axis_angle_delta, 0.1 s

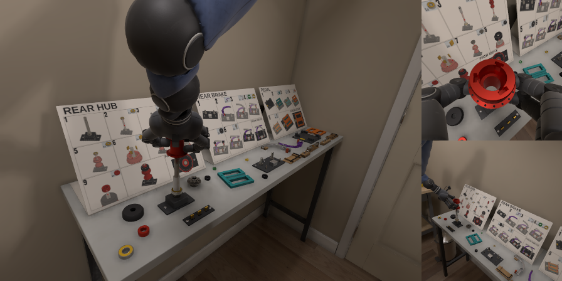R 826 -297 188, 37 -63 -68, -87 -49 -1, 28, tips 0 -27 158, 15 22 160, -15 26 159. Base. Camera 548 162 421, 34 -86 -38, -92 -39 7

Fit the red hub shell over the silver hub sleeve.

position: 0.0 0.1 -0.5; rotation: 0.27 -0.44 0.85 0.2; gripper: 1.4; thumb: 0.0 1.3 -0.6; index: 0.0 -1.6 -0.7; middle: 0.0 -0.9 -0.4
base: 0.0 0.0 0.0
